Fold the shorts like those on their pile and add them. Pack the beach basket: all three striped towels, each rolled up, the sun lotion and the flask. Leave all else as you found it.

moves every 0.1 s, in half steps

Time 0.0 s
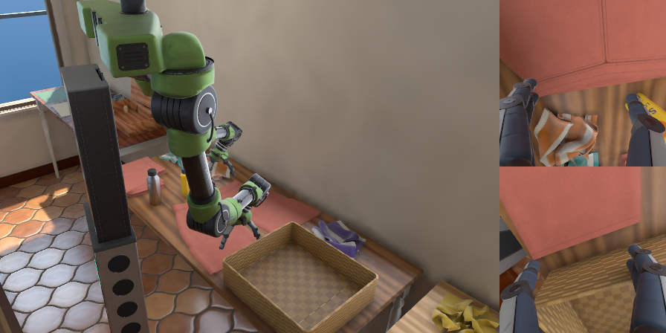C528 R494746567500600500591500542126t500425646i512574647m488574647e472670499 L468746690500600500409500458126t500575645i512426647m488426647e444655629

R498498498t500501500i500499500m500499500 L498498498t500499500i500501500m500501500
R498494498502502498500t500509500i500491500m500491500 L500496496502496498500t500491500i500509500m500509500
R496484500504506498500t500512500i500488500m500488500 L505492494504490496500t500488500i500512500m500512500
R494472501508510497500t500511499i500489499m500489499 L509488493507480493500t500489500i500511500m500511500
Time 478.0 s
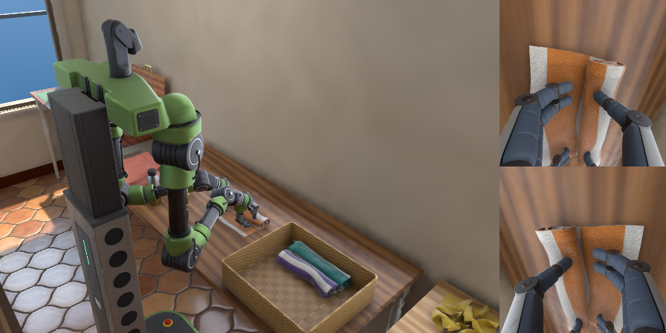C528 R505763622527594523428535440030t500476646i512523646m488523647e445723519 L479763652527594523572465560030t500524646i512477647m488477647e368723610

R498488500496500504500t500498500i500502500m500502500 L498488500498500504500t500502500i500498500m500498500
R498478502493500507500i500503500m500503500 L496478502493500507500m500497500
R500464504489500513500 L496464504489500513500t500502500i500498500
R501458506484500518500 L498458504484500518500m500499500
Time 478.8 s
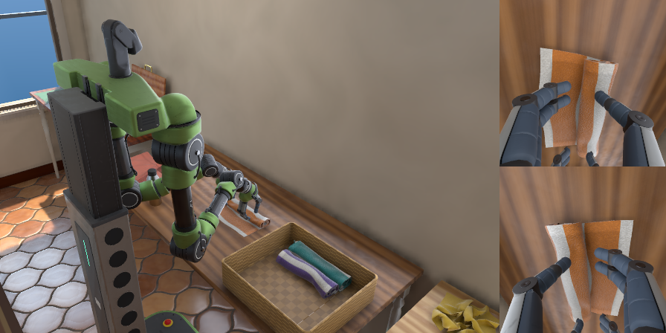C528 R507755625511599509424514437034t500474646i512526647m488525647e450723531 L481755654511599509576486564035t500526646i512475647m488475647e379723613

R543488535482500522500 L541488534482500522500
R544490537482500522500 L546490537482500522500
R541494534479500524500 L543494535479500524500
R535498530479500526500 L537498530479500526500
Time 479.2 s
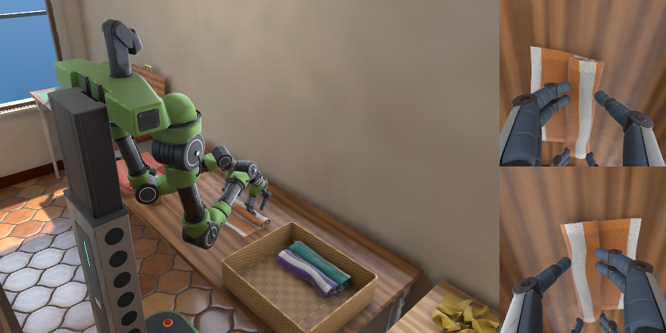C528 R513754630497600498423496436034t500474646i512526647m488525647e459721546 L488754660497600498576503564035t500527646i512475647m488475647e396721619

R530504525477500528500 L528502525477500528500
R524508519477500530500 L522508520477500530500
R517510514479500526500 L516510516477500526500
R513510509482500520500 L513510509482500520500
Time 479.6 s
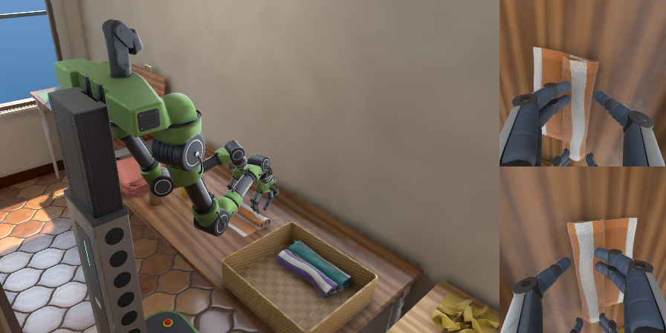C528 R517755633482597485426476438034t500474646i512526647m488525647e468716558 L491755663482597485574524562035t500527646i512475647m488475647e409716626

R506506505489500513500 L506506505489500513500
hold
hold
hold
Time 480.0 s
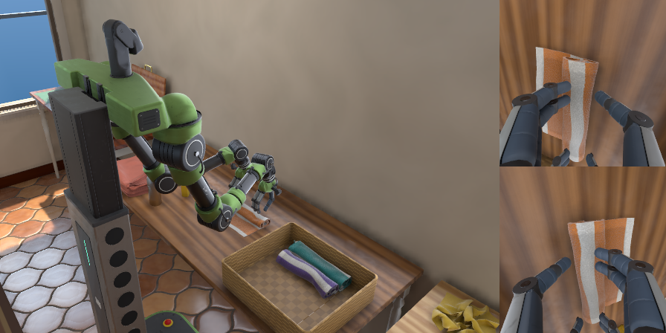C528 R517756634478596481427471439034t500474646i512526647m488525647e471714562 L492756663478596481573529562035t500527646i512475647m488475647e413714628

hold
hold
R500504500 L500504500
R498510498 L498510498
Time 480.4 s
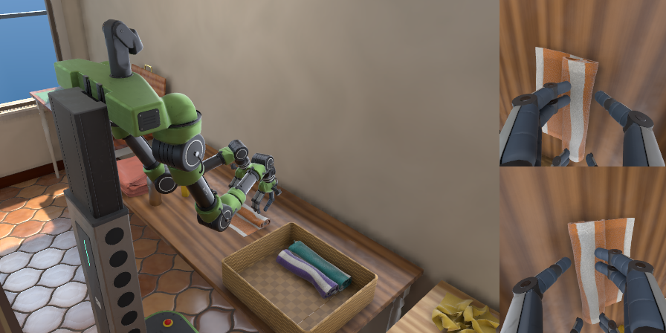C528 R518756634478596481427471439034t500474646i512526647m488525647e471714562 L492756663478596481573529562035t500527646i512475647m488475647e413714628

R498520498498500502500 L498520498498500502500
R496526498 L496526498
R496530498498500504500 L498530498498500504500
R496532498 L498532498
